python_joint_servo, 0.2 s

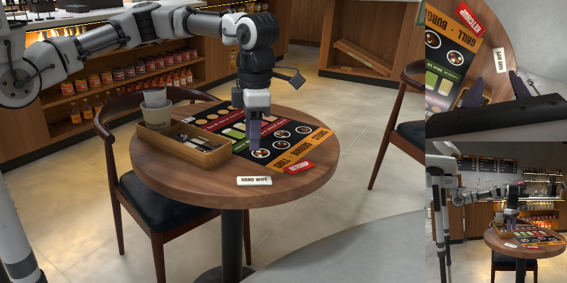R joints 0 101 87 102 -101 -92 -54, 550 -392 412, 0 1 -100, -75 -67 -1, 52. Torso joints 518. Camera 0 -740 737, 68 57 -46, 63 -78 -2
arm.servo_j([0.002, 1.760, 1.515, 1.778, -1.767, -1.597, -0.944])
arm.gripper.move(0.052)
torso.move(0.518)

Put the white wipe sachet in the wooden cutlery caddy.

arm.servo_j([0.036, 1.729, 1.544, 1.773, -1.724, -1.572, -0.916])
